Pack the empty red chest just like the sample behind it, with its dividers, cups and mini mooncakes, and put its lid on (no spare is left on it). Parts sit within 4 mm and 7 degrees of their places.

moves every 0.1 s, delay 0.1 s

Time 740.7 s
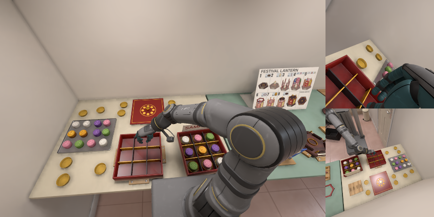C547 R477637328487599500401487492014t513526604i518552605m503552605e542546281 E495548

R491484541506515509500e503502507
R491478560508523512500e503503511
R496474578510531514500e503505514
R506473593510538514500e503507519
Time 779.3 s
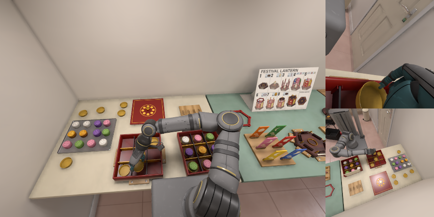C547 R469661308497600497434496425034t513507604i512571605m505536557e562599324 E495548

hold
R500505500
R500514500
R500523500499500500500
R500528500e497514503
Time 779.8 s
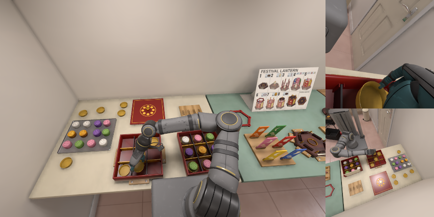C547 R468663308497600497434496425034t513507604i512571605m505536557e561600324 E495548

R500528500e496514503
R500525501e495512503
R501518500e496508502
R501510500e497504501
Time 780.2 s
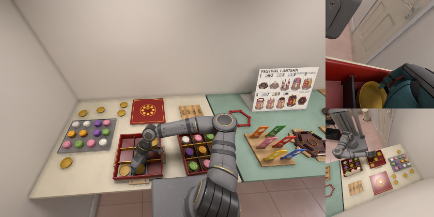C547 R468674308497600496434495425034t513507604i512571605m505536557e559606325 E495548

Re499504500
Rt499504500i501496500
hold
hold
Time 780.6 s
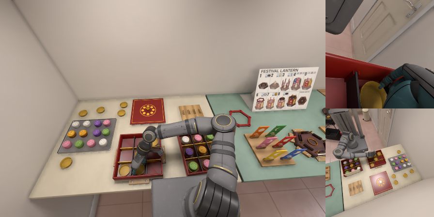C547 R468674308497600496434496425034t512507604i513571606m505536557e559606325 E495548

Rt499503500i500497500
R500499500t500501500i500499500
Rt501500500i500501500
R500496500t501499500i500501500
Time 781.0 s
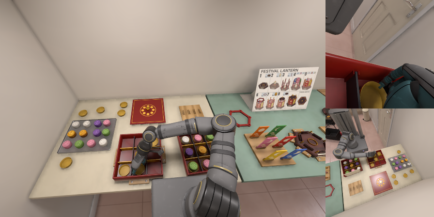C547 R468674308497600496434496425035t512506604i513572605m505536557e559606325 E495548

R501485500t501498500i500502500
R501471501t500497500i500502500
R502456505500502500500
R504449511500506500500m500500501
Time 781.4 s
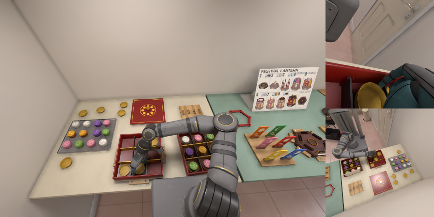C547 R469666308497600497434496425039t512504604i513574606m505536557e561602324 E495548

R508454523500512500500i500501500m500500503
R512466534500517500500m500500504e522487487
R514478541500521500500
R515485544499523500500m500500502
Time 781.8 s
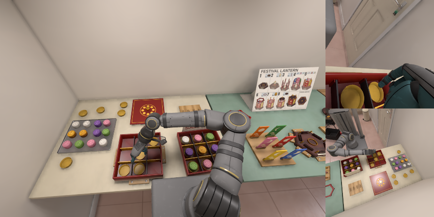C547 R472653318497600498422496438040t512503604i513575606m505536561e567596320 E495548

R515491544500523500500
R515494545500523500500m500500501
R515497545500523500500
R515499545500523500500
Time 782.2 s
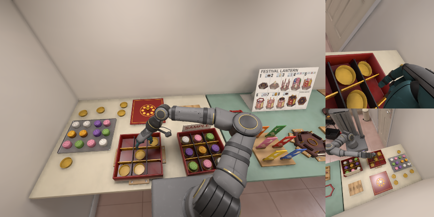C547 R476651331496600498409496459040t512503604i513575606m505536562e572594317 E495548

R515501544500523500500e508497493
R515503544501523500500e506497494
R515507544500523500500e504498496
R514511542500522500500e501497498
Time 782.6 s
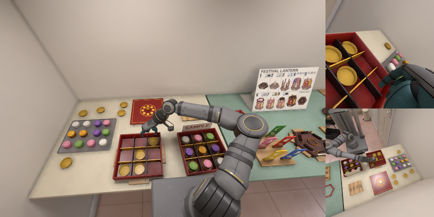C547 R482651348496600499401496488040t512503604i513575606m505536562e575592314 E495548

R512517536500519500500
R510519527501514500500
R506515516501509500500
hold
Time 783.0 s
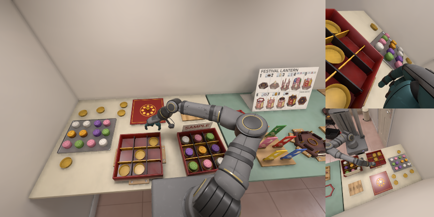C547 R485657358495600499400495507040t512503604i513575606m505536562e575593314 E495548

hold
hold
hold
B500502500
B500508500
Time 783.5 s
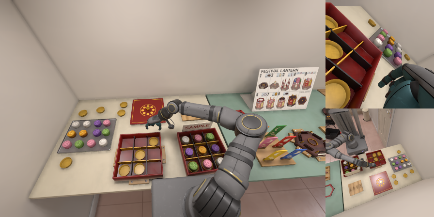C547 R485658359496600500400496508040t512503604i513575606m505536562e575592314 E495548

B501516500
B502526500
B502534500
B502542500
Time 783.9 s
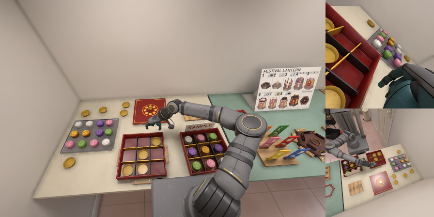C547 R485658359495600500400495508040t512503604i513575606m505536562e574593314 E495548

B502549500
B503556500
B503561500
B503565500
